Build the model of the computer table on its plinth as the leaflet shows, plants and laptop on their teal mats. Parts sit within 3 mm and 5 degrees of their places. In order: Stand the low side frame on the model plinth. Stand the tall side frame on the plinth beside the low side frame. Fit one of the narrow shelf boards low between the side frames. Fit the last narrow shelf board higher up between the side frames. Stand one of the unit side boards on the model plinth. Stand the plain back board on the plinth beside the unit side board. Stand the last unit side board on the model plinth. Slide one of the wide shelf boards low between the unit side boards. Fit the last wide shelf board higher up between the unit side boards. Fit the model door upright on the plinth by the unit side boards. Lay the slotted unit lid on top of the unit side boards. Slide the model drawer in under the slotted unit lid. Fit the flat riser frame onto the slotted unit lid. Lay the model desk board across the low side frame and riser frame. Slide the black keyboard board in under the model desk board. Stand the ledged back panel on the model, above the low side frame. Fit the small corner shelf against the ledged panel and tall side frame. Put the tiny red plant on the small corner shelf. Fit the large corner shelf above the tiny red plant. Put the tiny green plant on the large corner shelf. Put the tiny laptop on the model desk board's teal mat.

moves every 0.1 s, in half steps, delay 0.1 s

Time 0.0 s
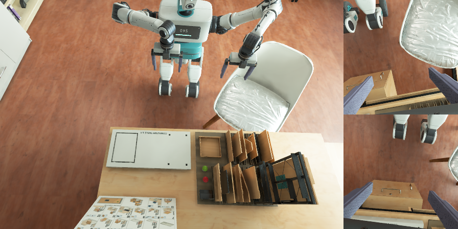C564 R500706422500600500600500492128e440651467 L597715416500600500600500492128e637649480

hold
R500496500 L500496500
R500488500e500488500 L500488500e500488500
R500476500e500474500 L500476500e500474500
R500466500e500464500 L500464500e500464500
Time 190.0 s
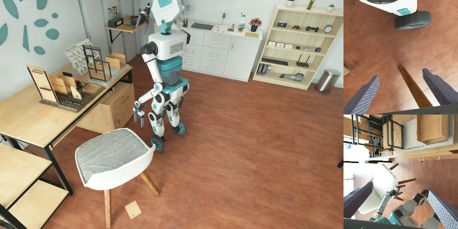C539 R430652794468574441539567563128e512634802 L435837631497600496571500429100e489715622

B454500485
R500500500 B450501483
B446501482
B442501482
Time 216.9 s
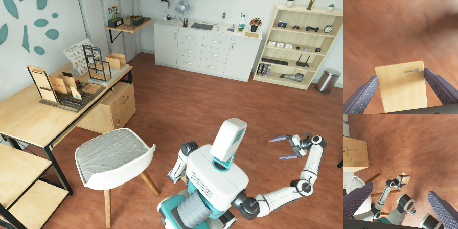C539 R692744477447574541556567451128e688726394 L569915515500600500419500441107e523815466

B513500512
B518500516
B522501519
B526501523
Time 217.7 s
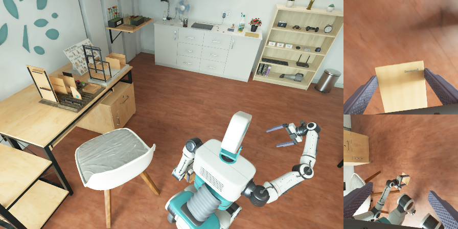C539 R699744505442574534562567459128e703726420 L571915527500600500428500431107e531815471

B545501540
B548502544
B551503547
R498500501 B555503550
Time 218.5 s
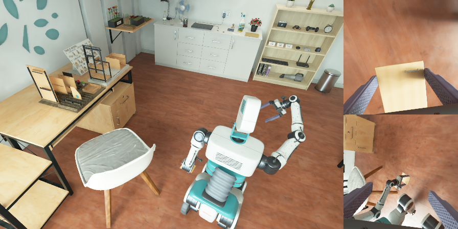C539 R700744572435574515571567479128e729726489 L572915556500600500451500413107e549815490

B567504561
B568504562
B569504563
B571504564
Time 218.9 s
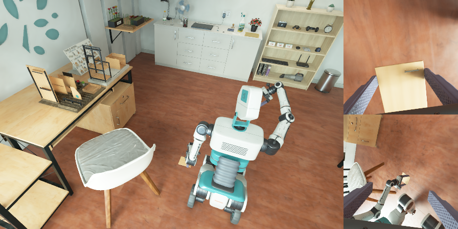C539 R690744614433574502574567493128e734726538 L567915573500600500468500405107e558815504

B572504565
B573504566
B573505567
B573505567
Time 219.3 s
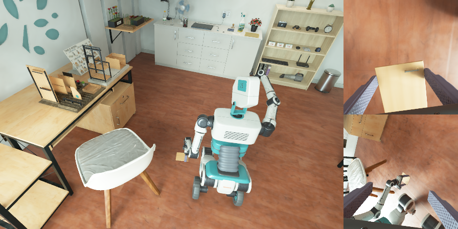C539 R671744656434574489574567508128e730726590 L559915591500600500489500401107e564815521

B573505566
B573504565
B572504565
B570504565
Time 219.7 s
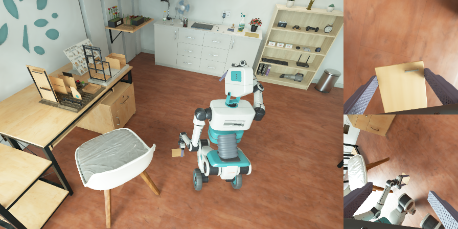C539 R643744694438574475571567523128e714726641 L547915607500600500509500400107e566815540

B569504564
B568504562
B567504560
B565504558
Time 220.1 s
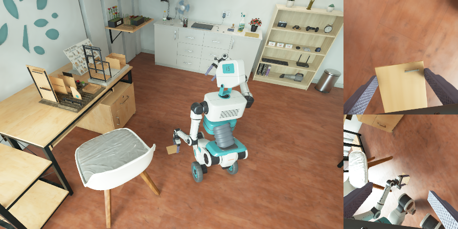C539 R610744723444574464565567537128e690726686 L533915619500600500529500404107e565815557

B562503556
B560503554
B557503552
B554502550
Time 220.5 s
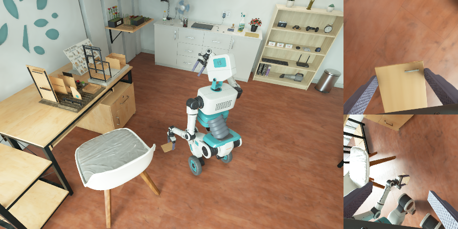C539 R577744744451574454557567547128e661726722 L519915628500600500545500411107e561815573

B551502547
B548502544
B545502540
B541501537
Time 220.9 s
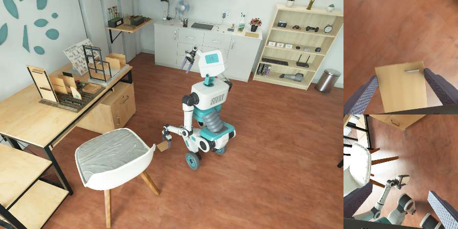C539 R547744756458574448550567555128e632726747 L506915633500600500557500418107e555815585

R502500500 B537501534
B533501530
B529501526
B525500523
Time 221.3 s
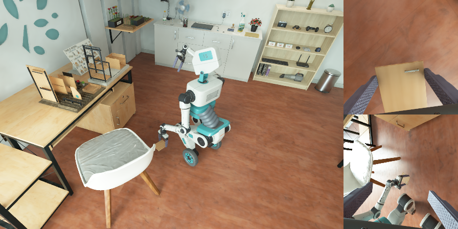C539 R525744762464574444544567560128e610726763 L496915636500600500565500424107e550815593

B521500519
L500500502 B517500515
B512500511
R501500502 B508500507
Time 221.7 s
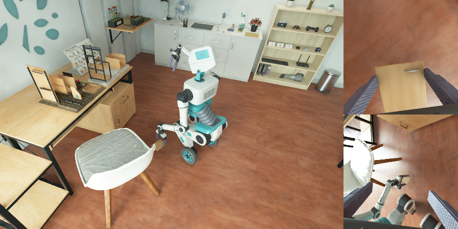C539 R514744764466574442541567562128e596726770 L492915637500600500569500428107e547815597

hold
B504500501
R500498498 B512500500
B522500500
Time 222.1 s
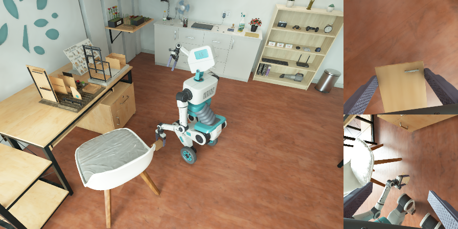C539 R510744765467574442540567563128e593726772 L490915638499600500570500429107e546815599

B532500500
B541500501
B548500501
B554500500
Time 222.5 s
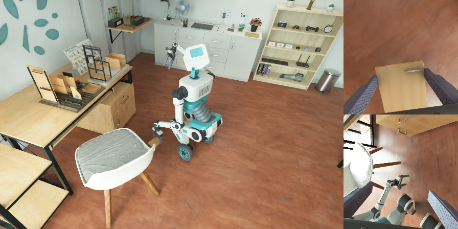C539 R499744776467574442540567563128e584726782 L479915649500600500570500429107e537815608

B559500500
B563500501
B566500501
B566500500
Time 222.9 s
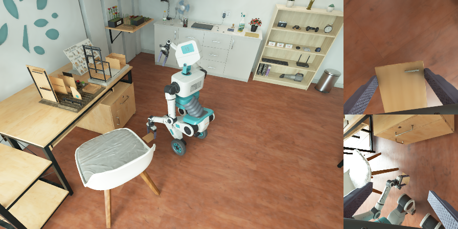C539 R483744793467574442540567563128e565726801 L463915665500600500570500429107e519815627

B565500500
B563500500
B560500501
B555500501
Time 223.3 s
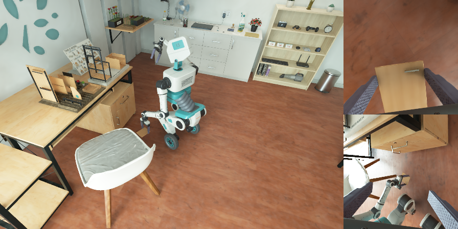C539 R460744817467574442540567563128e545726822 L440915689500600500570500429107e498815648

B549500500
B541500500
B533500500
B524500500
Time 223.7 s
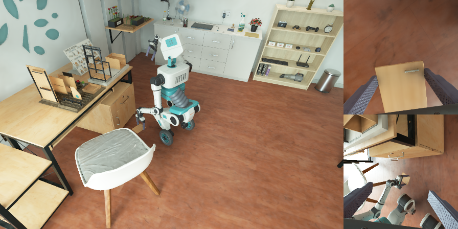C539 R445744831467574442540567563128e529726838 L426915704500600500570500429107e483815664

B514500500
hold
hold
hold
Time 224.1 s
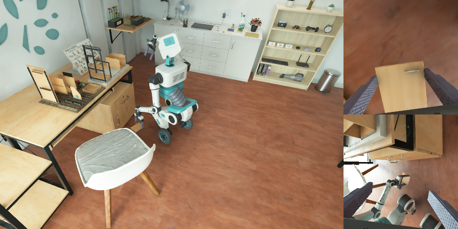C539 R442744835467574442540567563128e524726843 L422915707500600500570500429107e478815669

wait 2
R500498500 L500498500
R500492500e500492500 L500492500e500492500
R500486500e500486500 L500486500e500484500
R500480500e500478500 L500480500e500478500
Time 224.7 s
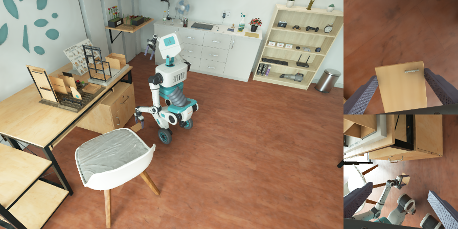C539 R442744835467574442540567563128e524725843 L422914707500600500570500429107e478814669

R500474500e500472500 L500474500e500472500
R500466500e500466500 L500466500e500466500
R500460500e500462500 L500460500e500462500
R500454500e499458498 L500454500e502460499
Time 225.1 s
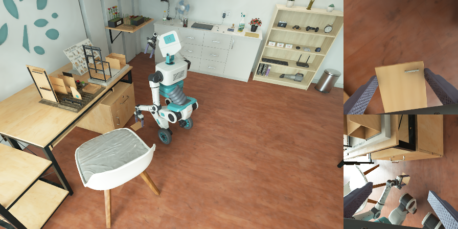C539 R442737835467574442540567563128e524719843 L422908707500600500570500429107e478808669

R500448500e495454497 L500450500e503460497
R500456500e499456498 L500456500e502460499
R500460500e500460500 L500460500e500460500
R500462500e500462500 L500460500e500460500
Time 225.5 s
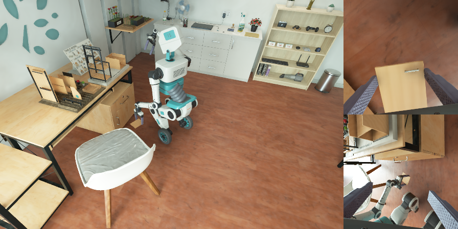C539 R442727835467574442540567563128e523709842 L422898707499600500570500429107e478799668

R500462500e500460500 L500460500e500460500
R500462500e500460500 L500460498e500460500
R500462500e500462500 L500462498e500460500
R500460500e500462500 L500462500e500460500
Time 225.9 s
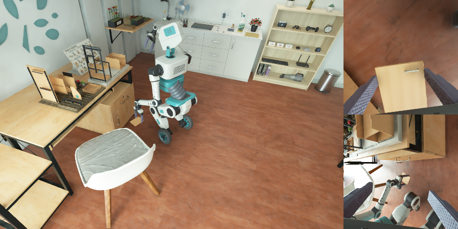C539 R442718835467574442540567563128e523700842 L422889707500600500570500429107e479790668

R500458500e500458500 L500460500e500460500
R500460500e500458500 L500460500e500460500
R500462500e500462500 L500462500e500460502
R500460500e500460500 L500460500e500460500
